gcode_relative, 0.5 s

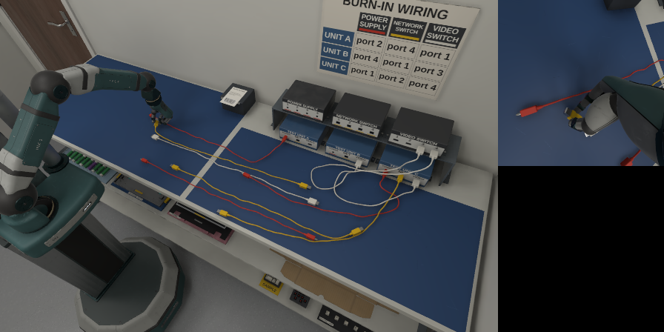R 36 583 893, -54 -26 -80, 71 37 -60, 6, tips 14 26 124, 17 52 126, 7 44 63. Base. Camera 975 -39 1819, -38 49 -78, 86 50 -10

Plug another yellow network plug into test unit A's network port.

G91 G1 X-9.4 Y11.6 Z-7.0 A-0.4 B0.1 C0.3 S0.0
